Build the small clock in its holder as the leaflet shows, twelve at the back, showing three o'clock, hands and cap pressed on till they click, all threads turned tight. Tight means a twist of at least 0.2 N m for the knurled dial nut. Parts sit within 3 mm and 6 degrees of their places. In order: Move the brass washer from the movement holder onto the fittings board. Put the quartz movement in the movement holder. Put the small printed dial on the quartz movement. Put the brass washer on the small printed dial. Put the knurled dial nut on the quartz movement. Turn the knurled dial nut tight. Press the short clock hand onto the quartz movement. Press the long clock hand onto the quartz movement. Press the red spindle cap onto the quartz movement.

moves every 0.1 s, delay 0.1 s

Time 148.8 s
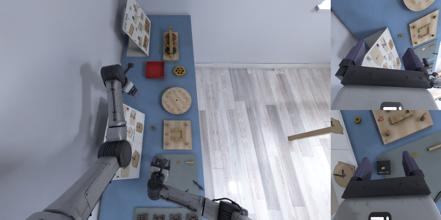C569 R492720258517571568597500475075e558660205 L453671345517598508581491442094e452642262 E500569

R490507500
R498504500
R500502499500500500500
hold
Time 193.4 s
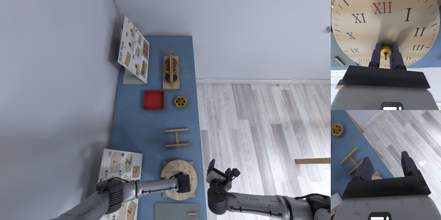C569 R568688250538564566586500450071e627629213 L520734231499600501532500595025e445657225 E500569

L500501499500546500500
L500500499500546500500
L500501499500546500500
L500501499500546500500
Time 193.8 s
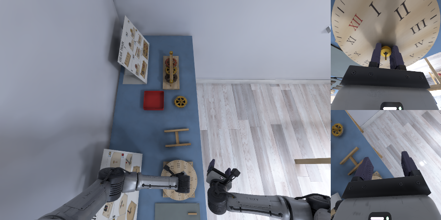C569 R568688250539564566586500450071e626630213 L520734231500600501584500555025e446654235 E500569

L500500499500546500500
L500500499500546500500
L500501499500546500500
L500501499500546500500
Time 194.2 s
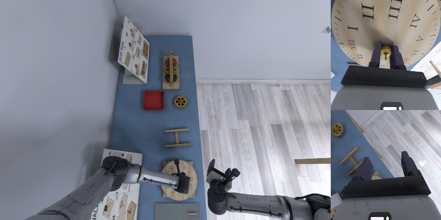C569 R568688250539564566586500450071e626630213 L520734231500600501598500483025e450649247 E500569

L500500499500544500500
L500500499500529501500
hold
L500500499500502500500
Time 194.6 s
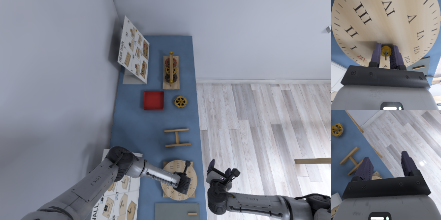C569 R568688250539564566586500450071e626630213 L520734231501600501578500438025e453646253 E500569

hold
L500500499500500500511
hold
hold
hold
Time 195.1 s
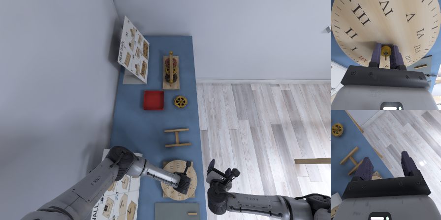C569 R568688250538564566586500450071e626629213 L520734231501600501577500436025e454646253 E500569

hold
L500500501
hold
hold
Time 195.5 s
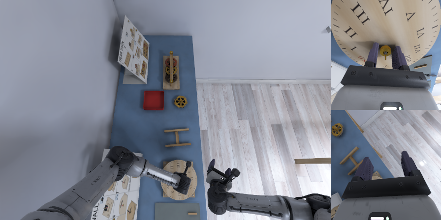C569 R568688250539564566586500450071e627629213 L520734230501600501577500436036e454646253 E500569

hold
L500500500500476500500
L500500500500452500500
L499501499500442500500
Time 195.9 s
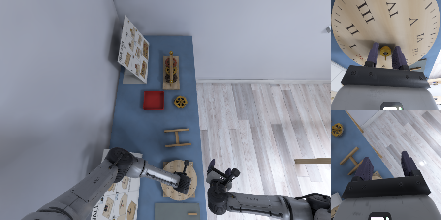C569 R568688250539564566586500450071e626630213 L521734231500600501589500455036e453647251 E500569

L500500500500442500500
L500500500500441500500
L500500499500441500500
L499501499500441500500
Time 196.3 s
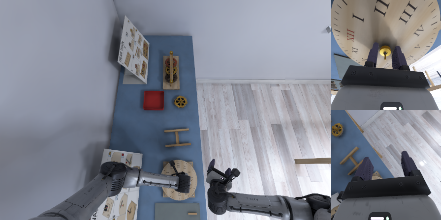C569 R568688250538564566586500450071e627629213 L521734231500600500593500538036e447653239 E500569

L500500500500441501500
L500500500500441501500
L500500500501442500500e500506469
L500500500501442500500
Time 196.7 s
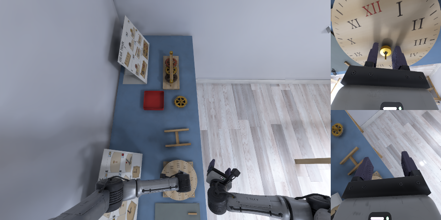C569 R568688250539564566586500450071e627629213 L520734231499600499532501595036e445657225 E500569

L500500500500441500500
L501500499500441500500
L501500499500442500500
L500500500500442500500
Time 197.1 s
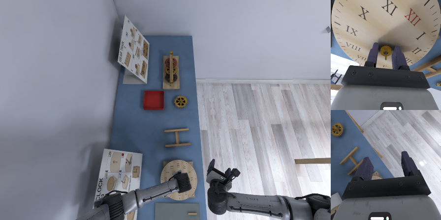C569 R568688250539564566586500450071e627629213 L520734231500600498441501581036e448659207 E500569

L500500500500441501464e512498469
L501499500501441501500
L501499500501449501500
L500500499500489500500
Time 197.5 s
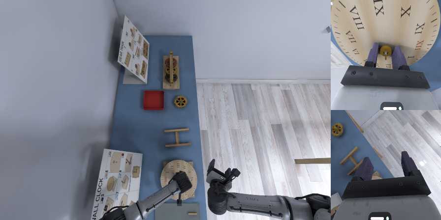C569 R568688250539564566586500450071e627629213 L520734230500600498401500512032e454657194 E500569

L500500500500532499500
L499500502501555500500
L500500501501560500500e484503537
L500500501500560500500
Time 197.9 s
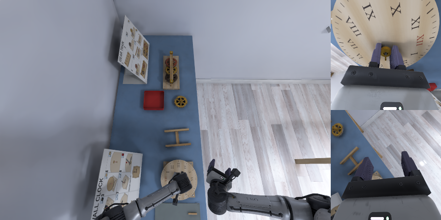C569 R568688250538564566586500450071e627629213 L520734230499600499419500558024e451658200 E500569

L500500501499560500500
L501500500500560500500
L501500500500560500500
L501500500500560500500
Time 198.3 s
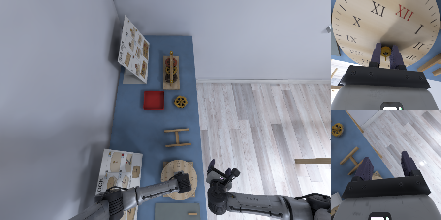C569 R568688250538564566586500450071e627630213 L520734231499600500491500600024e446658215 E500569

L501500500499559500500
L501500500499559500500e500492537
L501500499500559499500
L501500499500559499500
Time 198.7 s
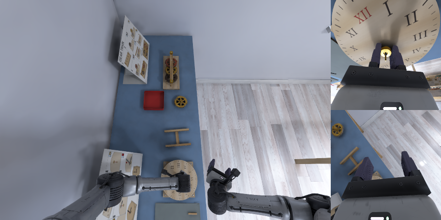C569 R568688250538564566586500450071e627630213 L520734231499600501569501572024e446656229 E500569

L500500498500559500500
L500500498500559500500
L500501498500558500500
L499501498499558500500
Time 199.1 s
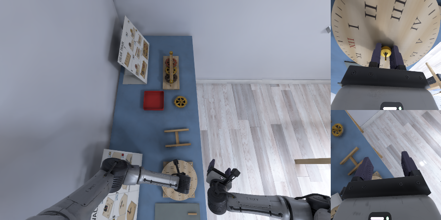C569 R568688250539564566586500450071e626630213 L521734231500600502600500495024e448652242 E500569

L499500498499559500511
L499500498500559501500
L499500498500555500500
L500500501500535500500
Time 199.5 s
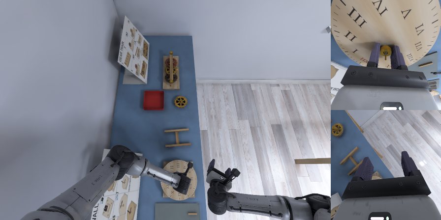C569 R568688250539564566586500450071e626630213 L520734230500600501562501422034e454645254 E500569

hold
hold
hold
hold
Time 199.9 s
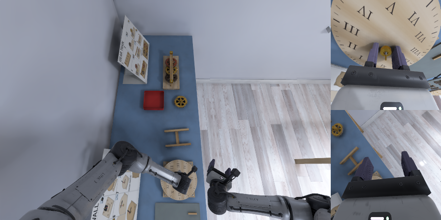C569 R568688250538564566586500450071e627629213 L520734231501600501545500411035e457643257 E500569

L500500500500500500500
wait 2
L501500500500476500500e487512484
L501500500500453500500
L498501498500442500500
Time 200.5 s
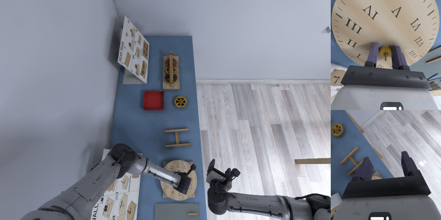C569 R568688250538564566586500450071e626630213 L521734230500600501571500430035e453647252 E500569

L499500500501441500500
L500500501500441500500
L500500500500441500500
L500500500500441500500
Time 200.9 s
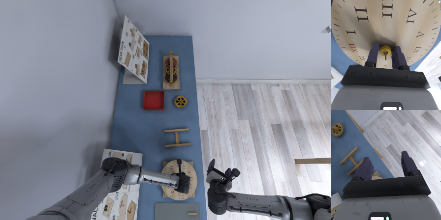C569 R568688250538564566586500450071e627629213 L521734231500600501600500497035e448651243 E500569

L499500499500441500500
L499501500501442500500
L500500500501442501500
L501500499500442501500
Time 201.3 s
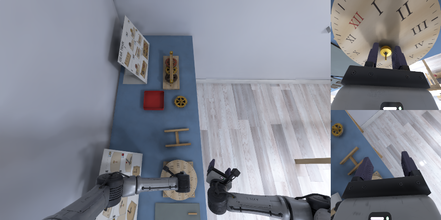C569 R568688250538564566586500450071e627629213 L520734231499600500568500573035e445656229 E500569

L501500499500442500500
L500500500500441500500
L500500500501441500500
L501500500501442500500
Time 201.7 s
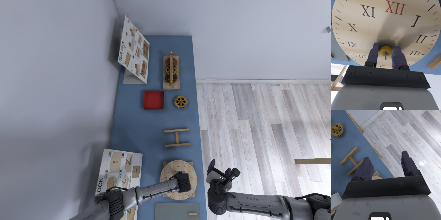C569 R568688250538564566586500450071e627629213 L520734231499600499489501599035e446658214 E500569

L500500499500442500500e510499469
L500500500500442500500
L501500500500441500465
L501500499500441500500
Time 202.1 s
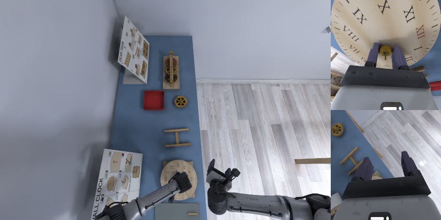C569 R568688250538564566586500450071e627629213 L520734231500600498419501558035e451658201 E500569

L500500500501449501500
L500500501501489501500
L500500500500532500500e488505519
L499500501500555500500
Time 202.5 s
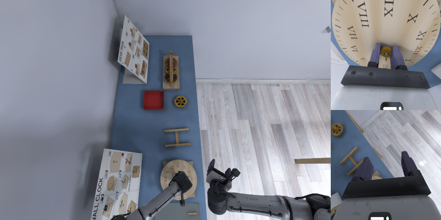C569 R568688249539564566586500450071e626629213 L521734230500600499402500521025e457656191 E500569

L500500501500559500500
L501500500500560500500
L500500500500560499500
L500500500500559499500
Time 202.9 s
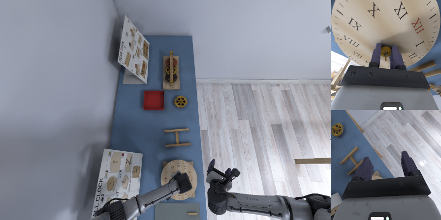C569 R568688250538564566586500450071e627629213 L520734231499600499460500592024e448659207 E500569

L501500500500559500500e492499538
L501500500500559500500
L501500500500559500500
L501500500500559500500
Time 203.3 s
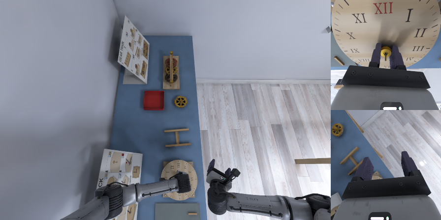C569 R568688250538564566586500450071e627629213 L520734231499600500533500594024e446658219 E500569

L500500499500559500500
L500500499500558500500
L500500499500558500500
L500500499499559500500
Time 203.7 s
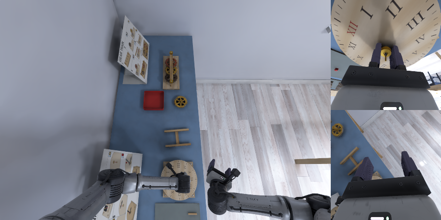C569 R568688250539564566586500450071e627629213 L520734231499600501593500537024e446655232 E500569

L500500498500559500500
L500500498500559500500
L499500498500558500511
L499500499500558500500
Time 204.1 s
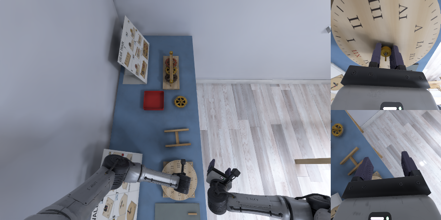C569 R568688250539564566586500450071e626629213 L521734231500600502589500454024e449650245 E500569

L499500499500555500500
L499500499500535500500
L499500499500513500500
hold
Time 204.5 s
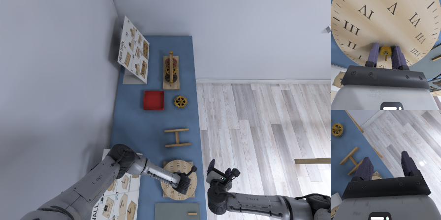C569 R568688250539564566586500450071e626629213 L520734230501600501545500411035e455645255 E500569

L501500501500500500500
hold
hold
hold
L500499500500477500500
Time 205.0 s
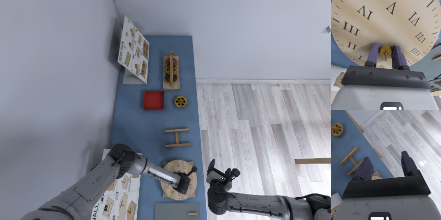C569 R568688250538564566586500450071e627629213 L520734231501600501545500411035e455645255 E500569

L500499500500455500500
L499501499499445500500
L500501500500444500500
L500500500500444500500e490512475
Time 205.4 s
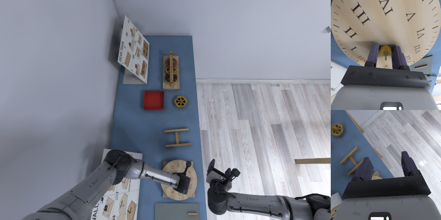C569 R568688250538564566586500450071e627629213 L520734231501600501583500444035e451649248 E500569

L500500500500445500500
L500500500500445500500
L500500500500444501500
L500500499500444501500
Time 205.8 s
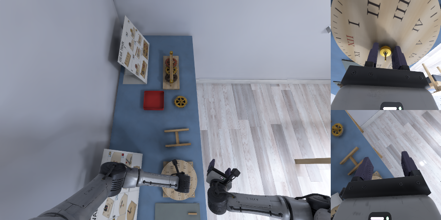C569 R568688250538564566586500450071e627629213 L520734231500600500598500521035e447654237 E500569

L500500500501444500500
L500501500501445500500
L500500500500445500500
L501500499500444500500
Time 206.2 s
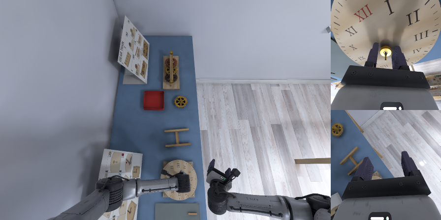C569 R568688250538564566586500450071e627629213 L520734231499600500552501586035e445657224 E500569

L500500499501444500500
L500500499501445501500
L500500500500445500500
L501500501500444500500e510499472
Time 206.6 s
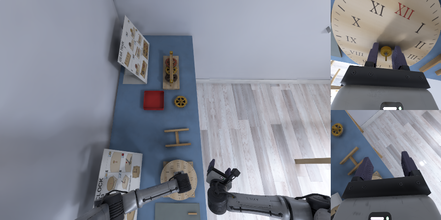C569 R568688250538564566586500450071e627629213 L520734230499600499473500596035e448659210 E500569

L500500500500444500465
L500500500500445500500
L500500499500452500500
L501500500501490500500
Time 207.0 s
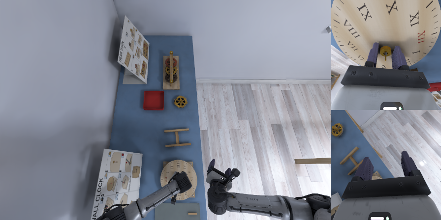C569 R568688250539564566586500450071e627629213 L520734231500600498412501547035e453658197 E500569

L501499501501533500500
L499500501500555500500
L500500500500559500500e485503536
L500500500500560500500
